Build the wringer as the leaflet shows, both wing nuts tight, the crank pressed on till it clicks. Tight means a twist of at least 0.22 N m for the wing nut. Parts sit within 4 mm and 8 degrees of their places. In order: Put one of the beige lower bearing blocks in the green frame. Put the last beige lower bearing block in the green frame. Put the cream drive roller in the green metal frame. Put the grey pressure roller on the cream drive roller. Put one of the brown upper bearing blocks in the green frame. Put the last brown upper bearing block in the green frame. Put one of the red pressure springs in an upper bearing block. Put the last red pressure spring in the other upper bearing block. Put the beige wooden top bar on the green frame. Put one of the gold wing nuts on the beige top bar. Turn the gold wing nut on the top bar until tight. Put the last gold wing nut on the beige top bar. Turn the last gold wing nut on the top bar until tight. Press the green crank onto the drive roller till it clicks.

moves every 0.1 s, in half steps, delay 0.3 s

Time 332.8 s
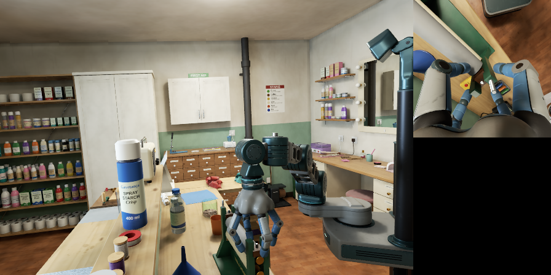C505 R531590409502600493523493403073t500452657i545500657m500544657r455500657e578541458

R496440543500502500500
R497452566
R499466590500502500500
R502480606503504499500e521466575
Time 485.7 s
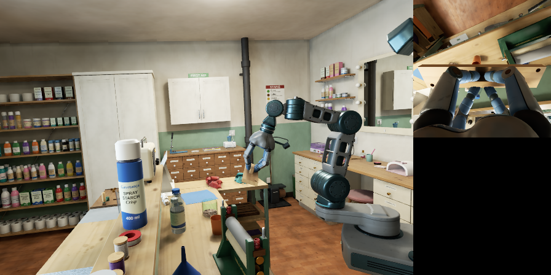C505 R546557497461592508422472443021t500480656i520500656m500520656r480500657e639515491

R467514398494476519500t500518491i471496481m498473483r531496481
R465514398494474506500i471496481m498473483r531495481
R462516399496474499500i471496481m498473484r531495481
R462516399498476493500i471495481m498473484r531495481
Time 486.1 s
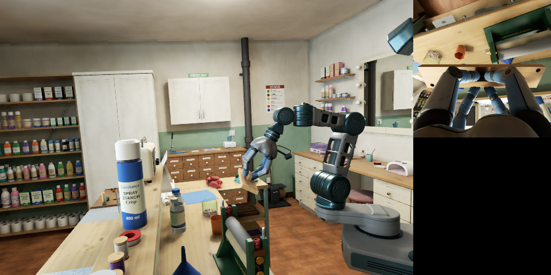C505 R539560480445584500437459435021t500479656i520500656m500520656r480500657e644517494

R461514396503478478500t499519490i471495481m498473483r531495480
R460516400510480459500i471495481m498473483r531495480
R460518413517482449500t499518491i471495481m498473484r531495481
R467518430519484449500i471495481m498473484r531495481
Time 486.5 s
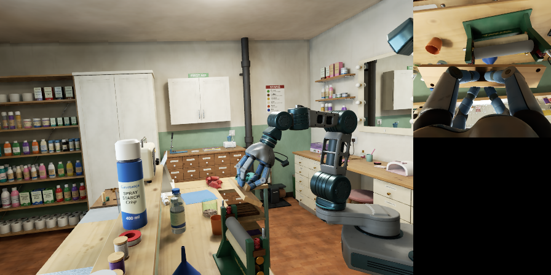C505 R532563458449586490447460425021t500479656i520500656m500520656r480500657e635514491

R480514453512490464500i471495481m498473484r531495481
R488510473506496481500i471495481m498473483r531495480
R493504489503498491500t499519490i471495481m498473483r531495480e480508428
R499504489503498492500i471495481m498473483r531495480e494504430
